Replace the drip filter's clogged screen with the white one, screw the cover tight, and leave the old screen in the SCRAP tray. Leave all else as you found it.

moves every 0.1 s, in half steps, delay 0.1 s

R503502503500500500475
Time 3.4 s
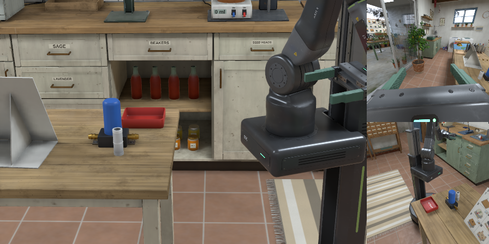C523 R571618571404507471471491595110e602541637

R497502508496502498500
R487504519492508494500
R469510535482518489500
R451516553472528482500
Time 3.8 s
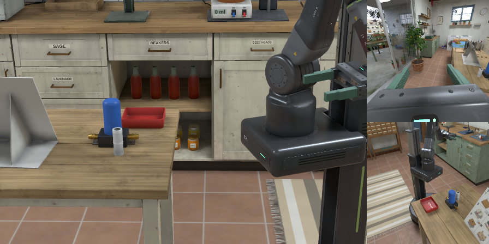C523 R569619573404509475474496597085e601540638

R431522570459538480500
R417526584449548478500
R411528590444556477500
R411528592441560480500
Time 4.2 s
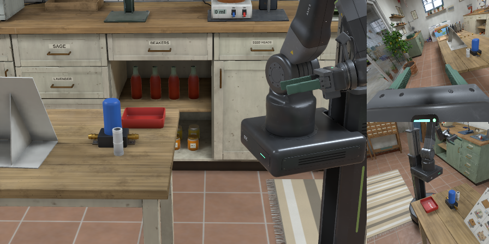C523 R552624588402520500506529595085e595538640

R414528593439562487500
R417528590440564491500
R420528587439564497500
R421528583440566501500
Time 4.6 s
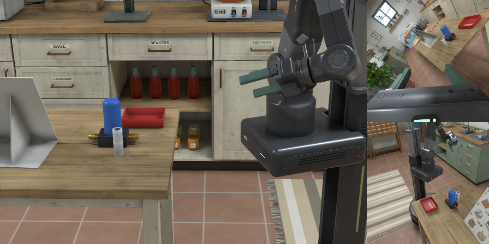C523 R533630607412536531548563561085e584535646

R423528582440570504500
R424526581443572507500
R425526578445572513500
R428526575446574517500
